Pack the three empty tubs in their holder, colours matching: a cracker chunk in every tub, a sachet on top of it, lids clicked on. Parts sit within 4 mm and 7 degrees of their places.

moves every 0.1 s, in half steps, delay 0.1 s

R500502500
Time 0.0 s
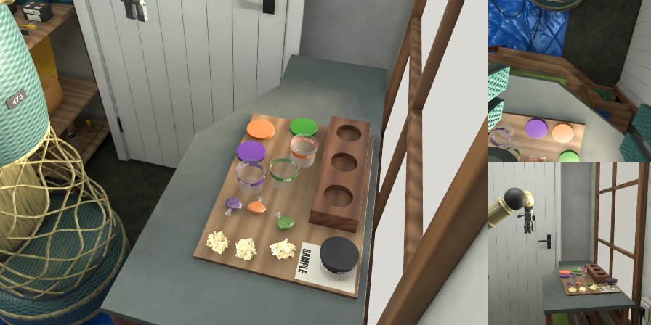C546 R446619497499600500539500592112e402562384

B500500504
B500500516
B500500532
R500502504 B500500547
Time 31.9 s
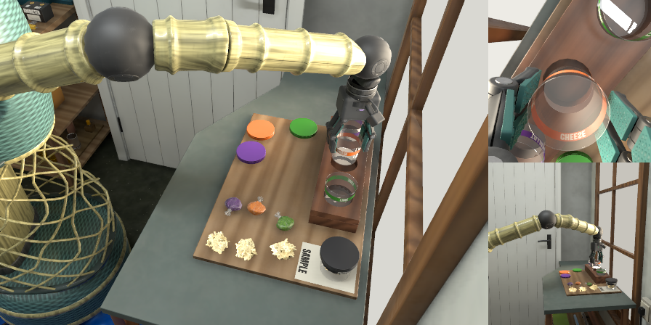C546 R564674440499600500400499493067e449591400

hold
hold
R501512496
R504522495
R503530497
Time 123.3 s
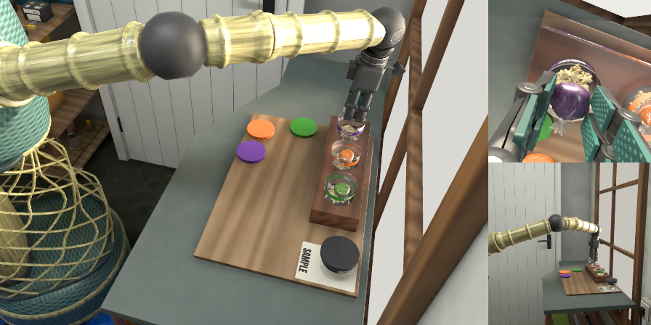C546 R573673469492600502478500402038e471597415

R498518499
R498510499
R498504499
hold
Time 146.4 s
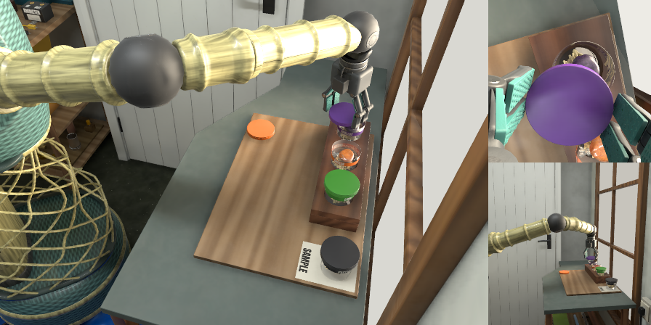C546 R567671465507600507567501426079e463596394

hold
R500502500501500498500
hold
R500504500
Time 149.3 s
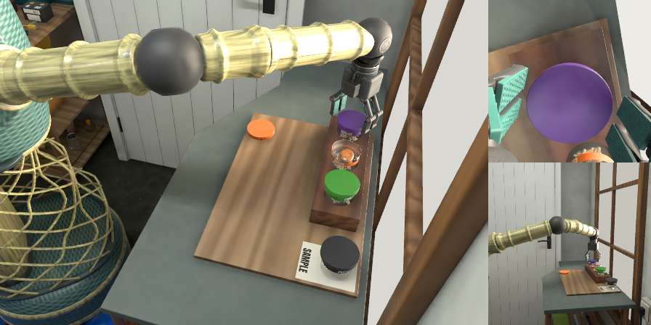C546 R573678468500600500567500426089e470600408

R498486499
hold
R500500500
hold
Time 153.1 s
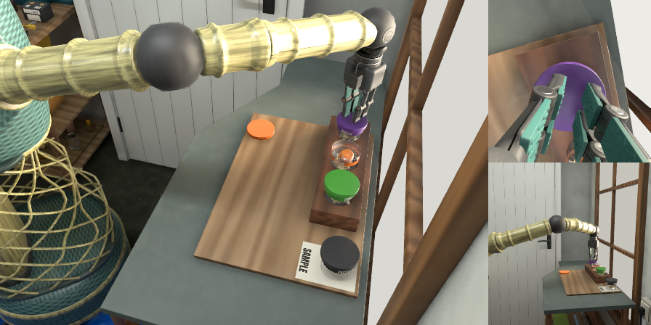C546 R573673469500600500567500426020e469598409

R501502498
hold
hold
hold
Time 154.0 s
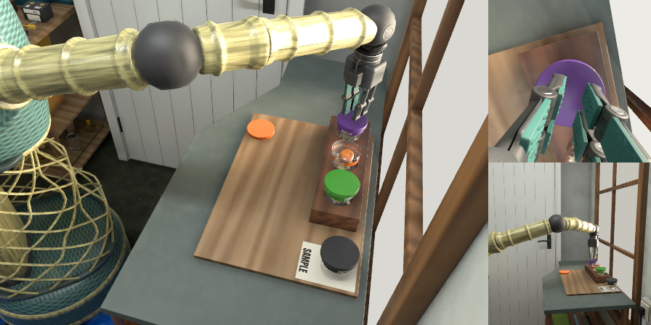C546 R573672469500600500567500426020e469598409

R440486512500500500540
R414504520500500500540
R402520524500500500531
R399528525
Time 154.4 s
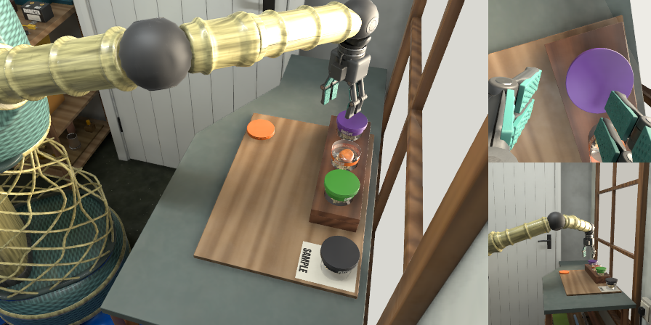C546 R561670471501600500567499426076e465593401

R400532523
R399536525
R400540523
R402542524
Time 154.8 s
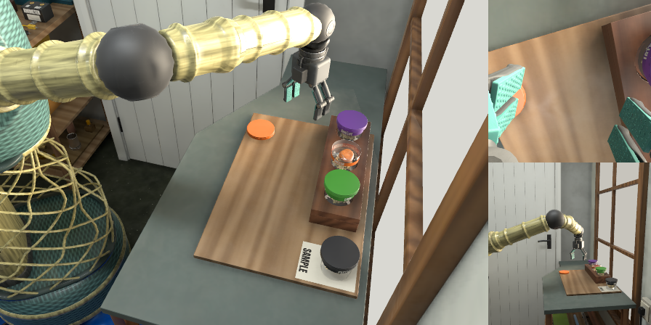C546 R539676477501600500567499426093e459590391

R404544522
R409546522
R428542516
R452536510
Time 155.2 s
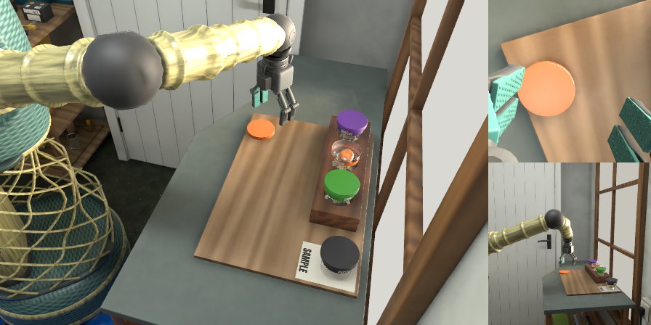C546 R519685482501600500567499426093e456590385

R477522504
R493510502
hold
hold
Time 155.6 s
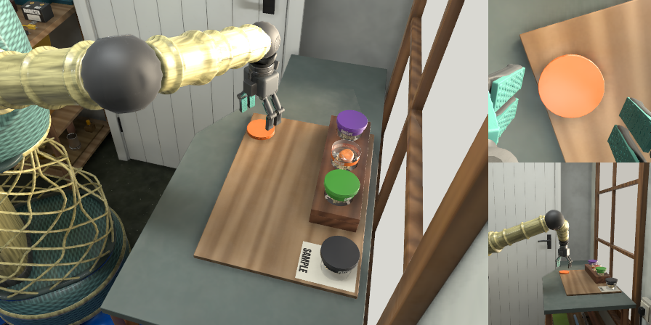C546 R512690483501600500567499426093e456591385

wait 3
R500502500
hold
hold
R502520501
R504540500
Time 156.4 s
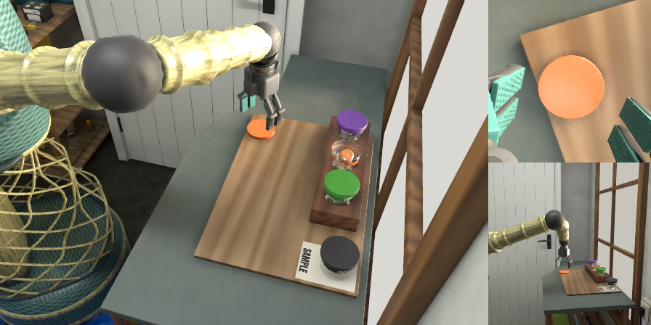C546 R513690483501600500567500426093e456591385

R503548499
R500542500
R498530499
R500522500
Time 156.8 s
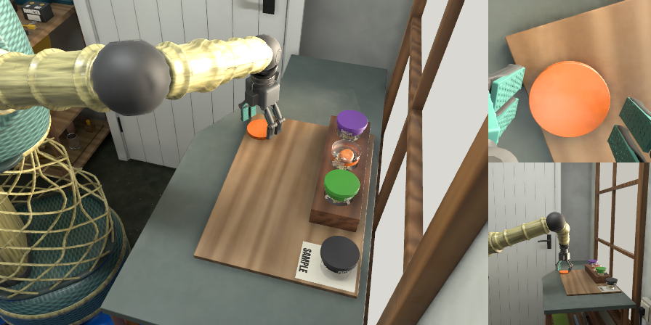C546 R513699483500600500567500426093e458594387

hold
hold
R498500499
hold
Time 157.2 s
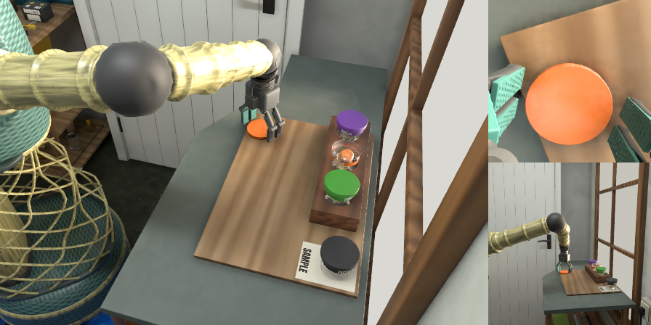C546 R513701483500600500567500426093e459595387

R500502500500500500479
R500502500
hold
hold
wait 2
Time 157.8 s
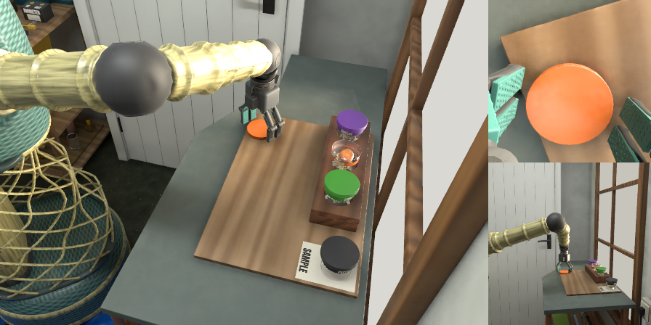C546 R513701483500600500567500426090e459595387

hold
hold
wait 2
R504482495
R511460487
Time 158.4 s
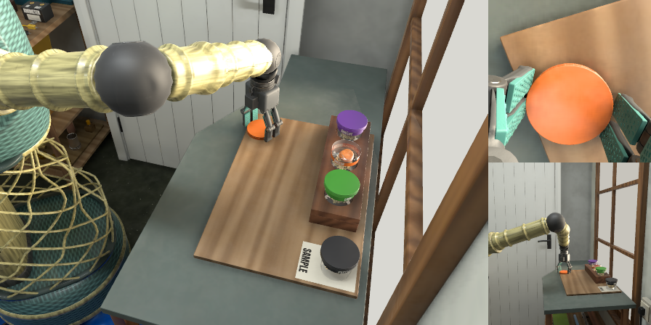C546 R513701483500600500567500426078e459595387

R527442472503500499500
R544438455503500497500
R557442442503500497500
R561448437503500497500
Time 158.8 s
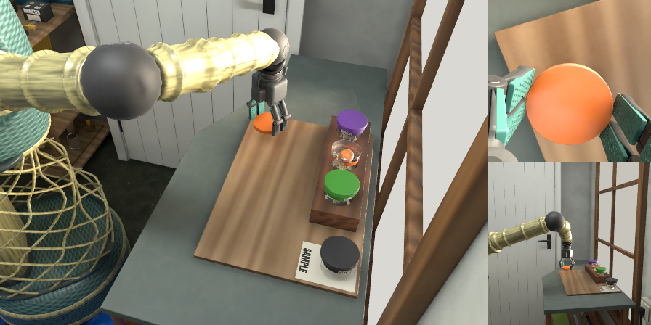C546 R519689478502600502567500426078e455593382

R566452437501500496500
R567458435501500496500
R569460434501500496500
R568464431501500496500
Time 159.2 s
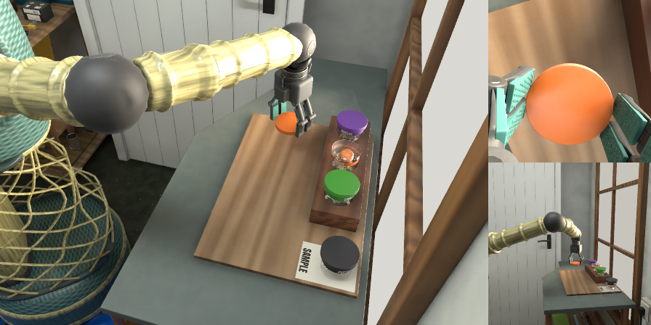C546 R534679464503600504567501426078e451594376

R570468432502500494500
R570474430502500494500
R570480432501500496500
R567488435501500496500
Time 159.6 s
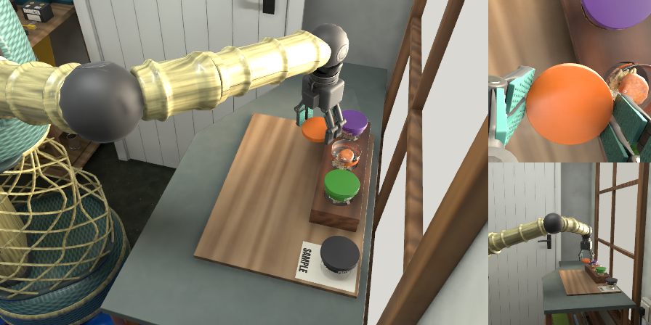C546 R549671449506600506568500426078e450595373

R553504449501500496500
R533516467
R516514485
hold
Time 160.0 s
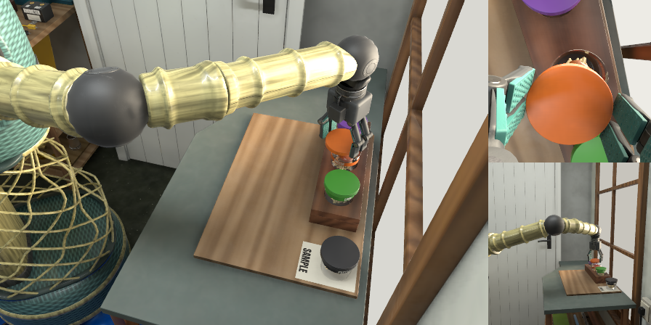C546 R560671437507599508567501426078e452598374

hold
hold
R504516506
R510528512
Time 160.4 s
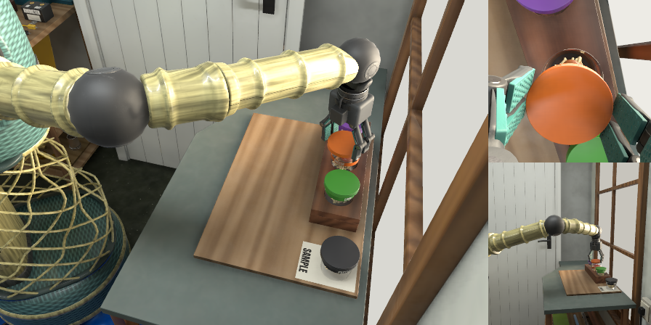C546 R561671437508599507567500426078e452598374

R512530515
R507522511
R503514503
R502508501
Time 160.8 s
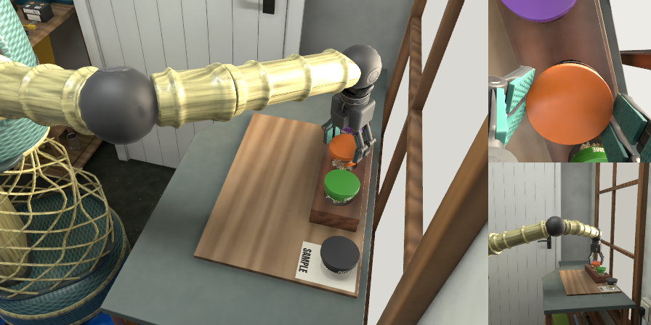C546 R563677440508599507568500426078e455599377

R501506503
R503504503
R503502503497500501500
R503502503497500503500
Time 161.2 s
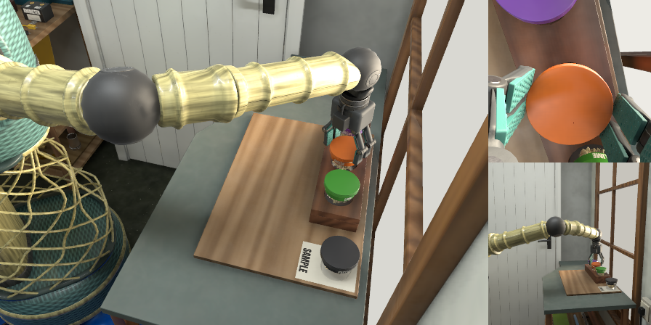C546 R564678440508599507567500426078e456600378

R501506503493500506500
R499508502493500508500
R500510500493500508500
R500508500493500506500
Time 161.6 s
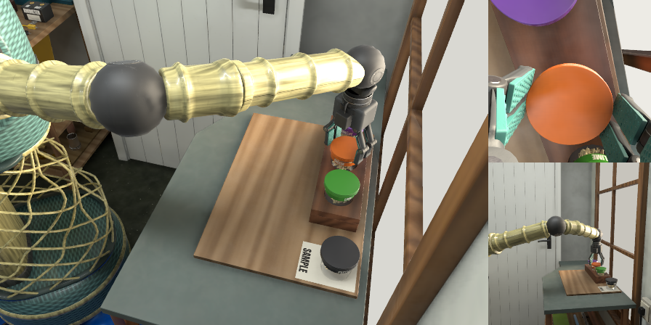C546 R564679441504600503567500426078e458599382

R498506499
hold
hold
R499504497499500502500
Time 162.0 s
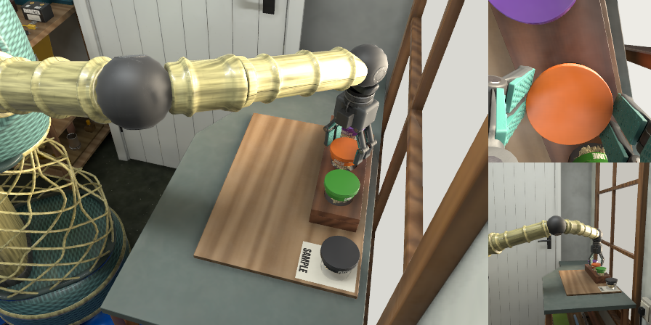C546 R564679441501600500567500426078e459599385

hold
hold
R498504499500500500511
hold
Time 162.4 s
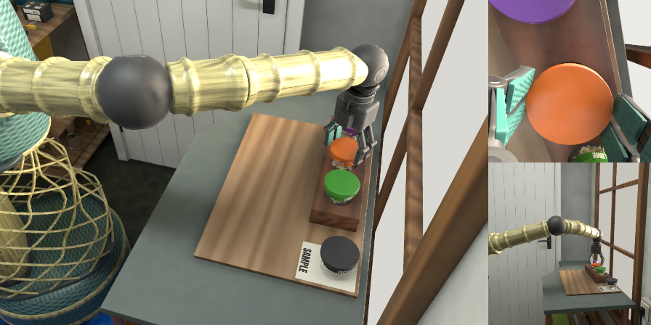C546 R564679441500600500567500426078e459599385

R500504500
hold
R500498500
R498488499
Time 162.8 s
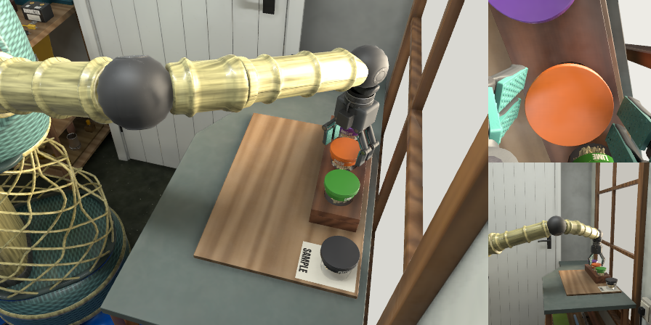C546 R564680441500600500567500426089e460599385

R498478499
R498474499
R500480500
R500490500
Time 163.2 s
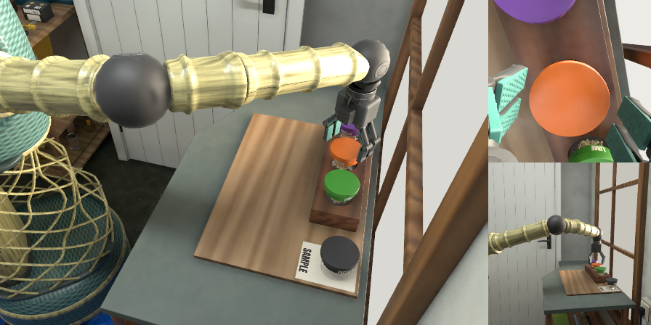C546 R564676440500600500567500426089e459598385

hold
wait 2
R499502502500500500460
R499502502500500500460
R498502499500500500460
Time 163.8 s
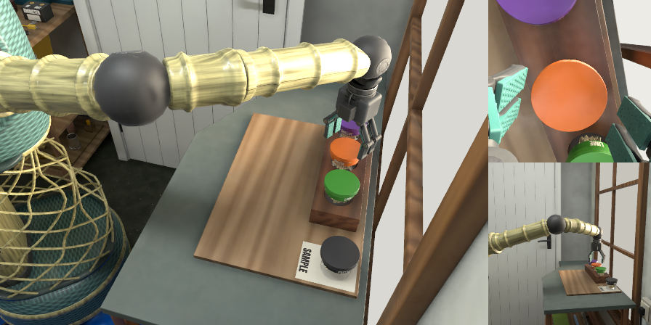C546 R564674441500600500567500426089e459597385

R498500499500500500460
R498500499500500500464
hold
R500502500
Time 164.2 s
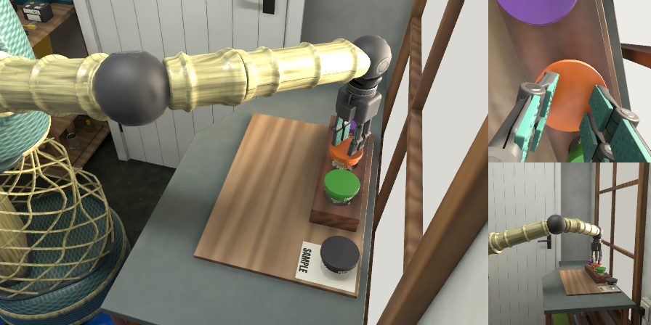C546 R564674441500600500567500426026e459597385

hold
R500506500
R498510499
R498518499
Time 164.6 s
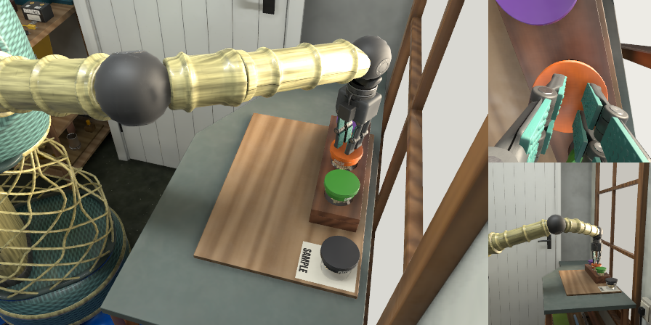C546 R564675441500600500567500426020e459597385

R498524499
R500528500
R500540500
R500550500
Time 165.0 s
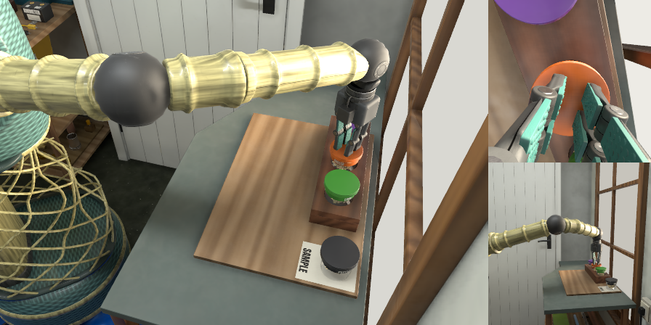C546 R564676441501600500567499426020e459598385

R501556498
R499558497
R499560497
hold
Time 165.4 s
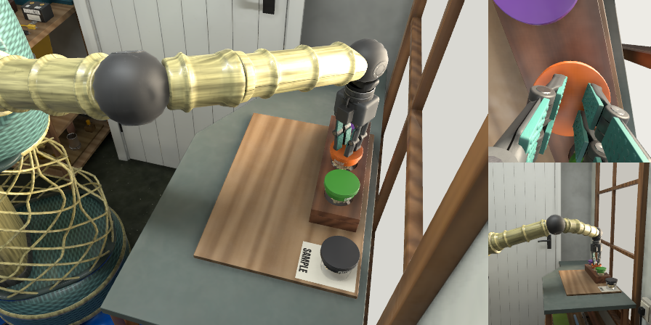C546 R564677441501600499567499426021e460598386

hold
R501544496
R503530497
R503518497
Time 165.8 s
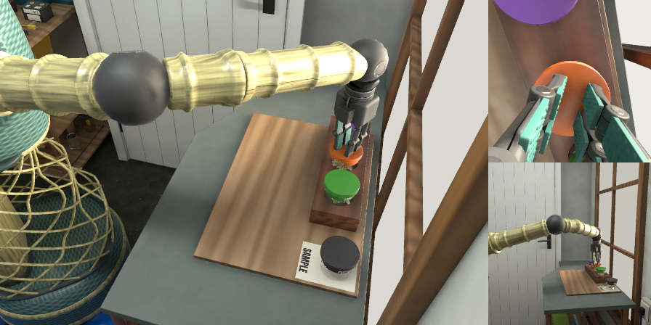C546 R564677441501600499567499426021e460598386

R503506497
R503488497
R503470499
R499472497
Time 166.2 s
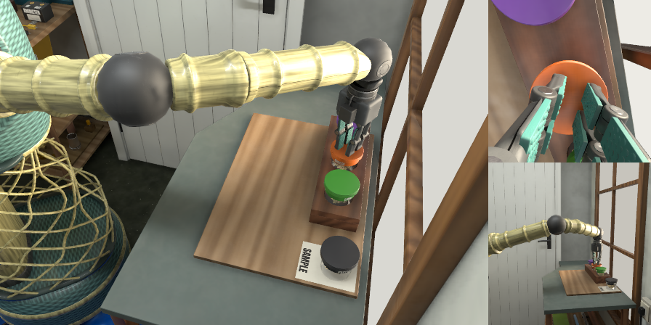C546 R565675440500600500568500426020e459598386

hold
R501502498
hold
R499498504500500500540
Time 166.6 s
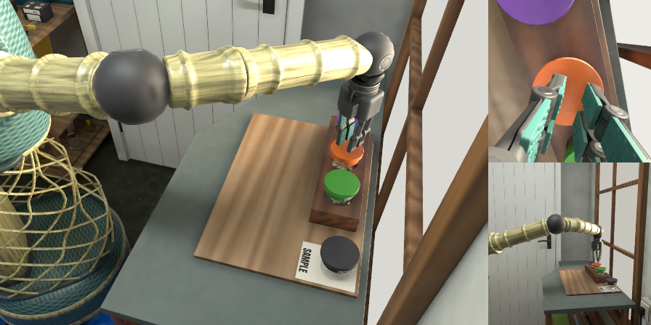C546 R565672440500600500567500426020e459597385

R492482504500500500540
R484464503500500500540
R461446507501500498540
R438436511501500498534
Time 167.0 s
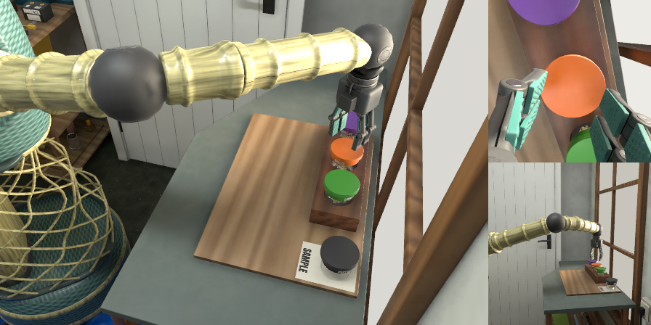C546 R563667441500600500567500426064e458595385

R422438514
R418446515
R413456515
R415464516
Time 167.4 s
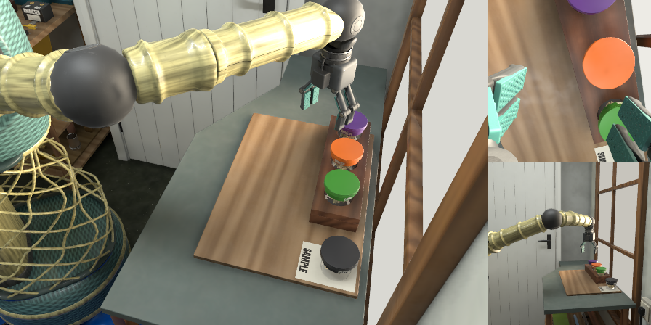C546 R546654444502600500567499426090e449589375

R431482513
R452498508
R477506504
hold
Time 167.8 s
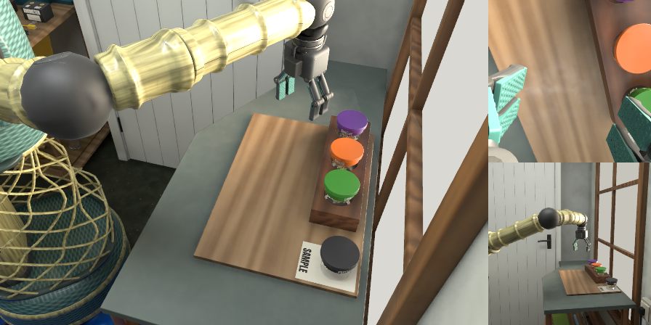C546 R533650446502600500567499426090e442588367

R497502501
hold
hold
hold
